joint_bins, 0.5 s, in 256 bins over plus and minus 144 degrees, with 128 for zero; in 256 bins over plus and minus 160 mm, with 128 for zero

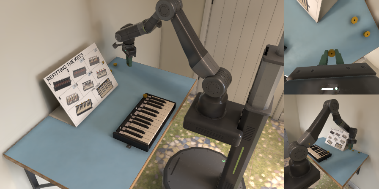R joints 6 50 70 0 60 -59, 636 -127 104, 0 0 -100, 80 -60 0, 22. Torso joints 456. Base. Camera -75 1109 1004, 35 -70 -63, -89 -45 1

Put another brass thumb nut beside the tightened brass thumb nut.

118 121 143 128 120 92 0 128 128 128 128
